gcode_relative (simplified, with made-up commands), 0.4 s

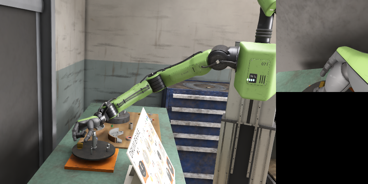R 446 -671 911, 80 33 -51, 40 -92 4, 17, tips 15 25 125, 15 69 126, 6 44 70, -10 40 65. Base. Camera 1341 -50 1380, -90 -37 -22, -39 92 6

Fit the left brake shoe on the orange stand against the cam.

G91 G1 X15.1 Y-5.0 Z89.6 A-4.8 B-1.3 C11.1 S17.7
M100 (middle) 0.1 -0.2 1.5
